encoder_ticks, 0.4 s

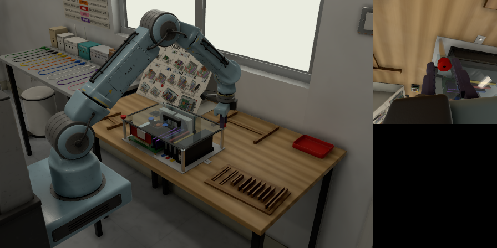R joints 10 44 -3 88 -12 55 37, 623 -120 116, 0 0 -100, -92 -40 0, 28. Torso joints 473. Base. Camera -358 -864 742, 64 61 -46, 69 -72 0
2166,2552,2016,3052,1914,2679,2474,28,473,0,0,2048

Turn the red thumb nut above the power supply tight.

2263,2540,2179,3087,1764,2661,1989,28,472,0,0,2048
